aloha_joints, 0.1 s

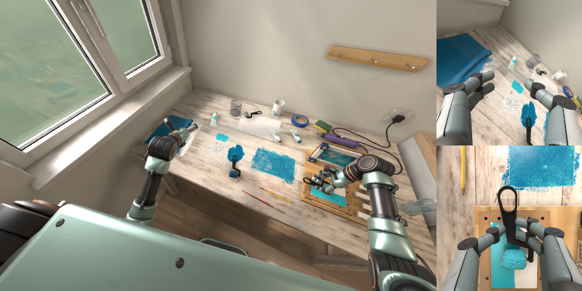R joints 18 30 79 47 -96 4, 513 -374 62, 6 30 -95, 99 -13 2, 13, tips 0 -14 145, 12 17 145, -12 16 146. L joints -5 8 128 0 -62 130, 560 273 234, 87 6 -48, 31 -84 45, 50, tips 0 34 145, 12 -33 146, -12 -33 147. Torso joints 751. Base. Head 14 52. Camera 125 18 726, 60 15 -79, 24 -97 0
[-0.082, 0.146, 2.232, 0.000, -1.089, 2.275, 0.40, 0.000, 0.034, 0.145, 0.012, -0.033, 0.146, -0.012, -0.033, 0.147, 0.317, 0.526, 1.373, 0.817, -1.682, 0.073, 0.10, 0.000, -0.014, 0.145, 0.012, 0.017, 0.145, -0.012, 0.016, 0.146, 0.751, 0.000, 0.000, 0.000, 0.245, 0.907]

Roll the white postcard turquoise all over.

[-0.081, 0.144, 2.231, -0.001, -1.089, 2.274, 0.40, 0.000, 0.035, 0.145, 0.012, -0.034, 0.146, -0.012, -0.033, 0.147, 0.315, 0.589, 1.327, 0.878, -1.660, 0.028, 0.00, 0.000, 0.015, 0.128, 0.012, -0.007, 0.133, -0.012, -0.005, 0.138, 0.751, 0.000, 0.000, 0.000, 0.245, 0.907]
